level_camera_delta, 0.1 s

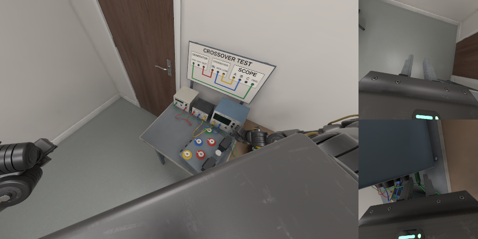R 355 716 386, -25 79 56, 68 56 -48, 26. L -539 471 159, -52 79 31, 52 1 85, 26. Base. Camera 1620, 0 82 57, 100 0 0

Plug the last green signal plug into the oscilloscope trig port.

R500499499500500500503 L500500500 B500500500
